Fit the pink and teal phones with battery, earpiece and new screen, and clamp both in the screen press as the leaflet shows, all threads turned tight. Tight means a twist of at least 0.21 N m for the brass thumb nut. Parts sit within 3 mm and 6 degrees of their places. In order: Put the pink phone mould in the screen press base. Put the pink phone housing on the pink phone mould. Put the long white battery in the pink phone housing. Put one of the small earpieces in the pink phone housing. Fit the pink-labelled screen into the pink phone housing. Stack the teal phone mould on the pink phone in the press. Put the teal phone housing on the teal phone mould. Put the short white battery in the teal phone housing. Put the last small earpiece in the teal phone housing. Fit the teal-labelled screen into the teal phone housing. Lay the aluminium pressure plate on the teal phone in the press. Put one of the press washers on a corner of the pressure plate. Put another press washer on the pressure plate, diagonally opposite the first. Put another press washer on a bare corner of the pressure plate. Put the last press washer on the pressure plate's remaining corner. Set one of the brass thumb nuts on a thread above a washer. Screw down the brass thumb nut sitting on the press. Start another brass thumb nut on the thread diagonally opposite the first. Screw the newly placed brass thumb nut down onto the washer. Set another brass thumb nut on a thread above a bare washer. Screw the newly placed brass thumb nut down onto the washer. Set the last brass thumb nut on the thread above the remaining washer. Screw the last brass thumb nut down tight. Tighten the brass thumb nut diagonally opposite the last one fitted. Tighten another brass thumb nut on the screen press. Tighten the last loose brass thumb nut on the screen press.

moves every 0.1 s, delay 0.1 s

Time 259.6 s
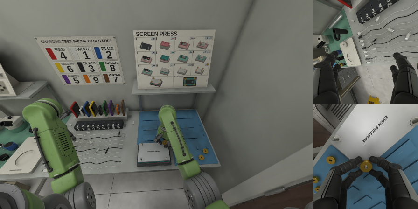C543 R511662340500600500412500547016t518484647i518516647m482516646r482484646e537621270 L377624328454586521581550471126t518574647i518426646m482426646r482574647e439612260

R501500499500443500500e500501502
R501499499500442500500e500499502
R501499499500442500500e500498502
R501499499500442500500
R501499499500442500500
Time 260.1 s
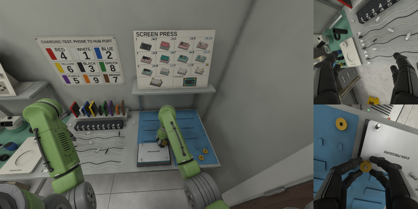C543 R512662340500600500415500447016t518484647i518516647m482516646r482484646e537621270 L377624328454586521581550471126t518574647i518426646m482426646r482574647e439613260

R500500499500442500500
R500500499500443500500
R501499499500443500500
R501500499500442500500
R501500499500442500500
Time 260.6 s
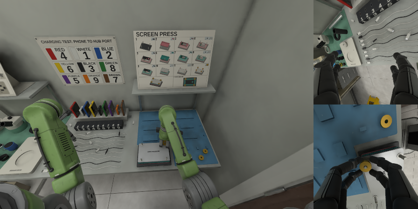C543 R512662340500600500504500400016t518484647i518516647m482516646r482484646e537626272 L377624328454586521582550471126t518574647i518426646m482426646r482574647e439613260

R501499499500443500500
R501499499500443500500
R500499499500442501500
R501500499500446501500
R501499499500466500500
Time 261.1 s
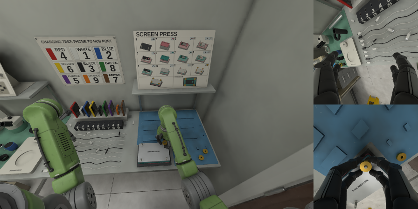C543 R512662340500600500588500452016t518484647i518516647m482516646r482484646e537628272 L377624328454586521582550471126t518574647i518426646m482426646r482574647e439613260

R501499499500487500500
hold
R501500499
Rt500504500i500497500m500498500r500502500
R501500499501501500500t500505500i500495500m500495500r500504500
R501499499501503500500i500495500
